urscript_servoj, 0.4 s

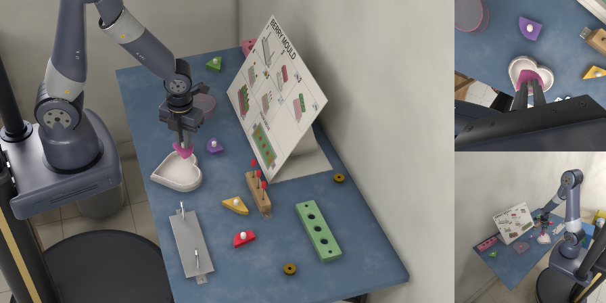R joints 20 25 119 1 37 122, 342 -99 909, 0 1 -100, 60 -80 -1, 13. Torso joints 523. Base. Camera -51 -1261 2063, 29 65 -70, 90 -43 -3
servoj([0.3461, 0.4320, 2.0775, 0.0172, 0.6377, 2.1360])
rq_move(225)
set_torso([0.523])
set_base([0.000, 0.000, 0.0000])

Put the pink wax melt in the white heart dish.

servoj([0.4684, 0.5668, 2.0491, 0.0022, 0.5339, 2.0738])
rq_move(255)
set_base([0.000, 0.000, -0.0001])
